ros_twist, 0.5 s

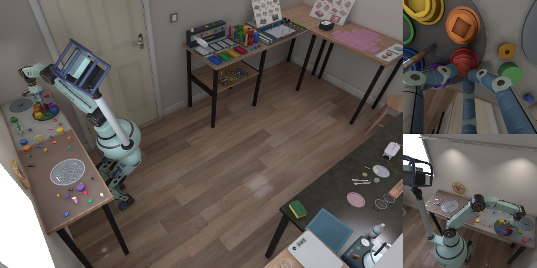R 231 -516 72, 0 0 -100, -7 -100 0, 12, tips 0 -29 146, 6 1 147, -6 1 147. Base. Camera 248 1534 1411, -42 -56 -71, -80 60 1

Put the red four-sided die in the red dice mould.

twist: {linear: {x: 0.001, y: -0.005, z: -0.013}, angular: {x: 0.00, y: 0.00, z: 0.00}}
gripper: {position: 0.000}
thumb: {thumb_x: 0.000, thumb_y: -0.009, thumb_z: 0.000}
index: {index_x: 0.000, index_y: 0.000, index_z: 0.000}
middle: {middle_x: 0.000, middle_y: 0.000, middle_z: 0.000}
cmd_vel: {linear: {x: 0.000, y: 0.000}, angular: {z: 0.000}}
